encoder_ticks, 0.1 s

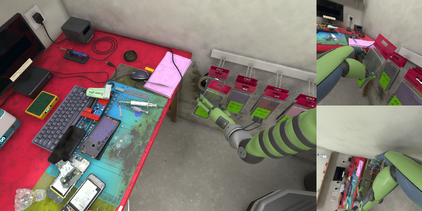R joints 13 11 -3 135 98 46 -47, 538 -151 992, 13 99 -7, 90 -15 -41, 118, tips 15 -28 141, 23 110 144, 6 110 144. L joints -29 58 -46 122 -9 -57 72, 699 218 742, 56 -48 -68, -76 -61 -21, 74, tips 25 -45 148, 25 -135 134, 6 -133 142. Torso joints 346. Camera 412 567 1456, 49 -14 -86, -38 -92 -6
2195,2171,2019,3579,3158,2569,1516,118,15,-28,141,23,110,144,6,110,144,1718,2708,1526,3439,1946,1395,2863,74,25,-45,148,25,-135,134,6,-133,142,346

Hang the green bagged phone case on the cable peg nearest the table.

2195,2171,2019,3579,3157,2569,1517,118,15,-28,141,23,110,144,6,110,144,1834,2774,1606,3325,1839,1356,2976,59,26,-66,141,25,-125,139,7,-122,146,346
